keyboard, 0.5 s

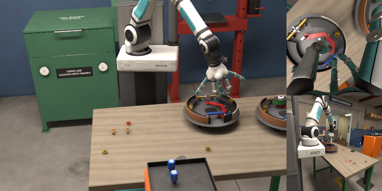R 339 843 1547, 28 96 0, 1 -1 -100, 29, tips 0 -23 146, 112 -37 129, 13 18 147, -13 18 147, -113 -36 129. Base. Camera 1006, -2 48 88, 100 4 0

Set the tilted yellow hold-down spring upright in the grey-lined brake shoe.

> d11 f2 w15 i19 e41 l15
